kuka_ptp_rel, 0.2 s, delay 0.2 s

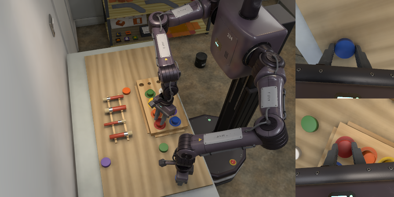R joints 84 0 -98 83 -72 -17 146, 468 108 86, 23 11 -97, 43 -90 0, 30. L joints 95 62 -122 90 -62 2 -87, 466 389 26, -1 0 -100, -43 -90 0, 45. Torso joints 782. Base. Camera 758 803 1204, -20 -59 -78, -95 31 0

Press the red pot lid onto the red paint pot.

R: PTP_REL {A1 -0.28, A2 -0.14, A3 -0.21, A4 -0.29, A5 0.29, A6 -0.19, A7 -0.19}
R: GRIP(30.0)
L: PTP_REL {A1 -0.02, A2 0.07, A3 0.03, A4 -0.18, A5 0.03, A6 0.32, A7 -0.22}
L: GRIP(34.8)
